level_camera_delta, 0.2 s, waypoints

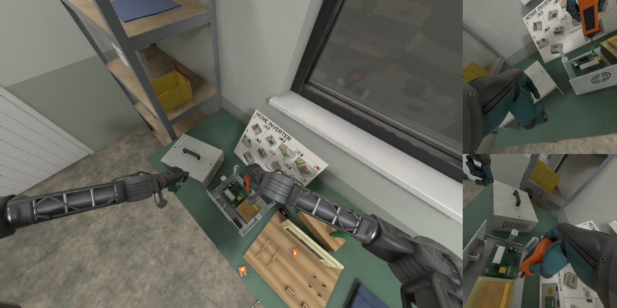R 78 625 241, 0 100 1, -40 -1 92, 35, tips 20 22 124, 22 72 126, 4 72 126, -12 62 120. L -220 655 238, -1 100 0, -52 0 -85, 6, tips 18 -32 106, 18 -62 108, 7 -43 74, -10 -40 66. Base. Head 11 59. Camera 828, 0 86 52, 100 0 0

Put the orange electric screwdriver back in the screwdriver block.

R500501499500500500485t503541483i498474492m500486495r500502500 L500500500500500500501t500500500i500500500m500500500r500500500 B500500500 E500500
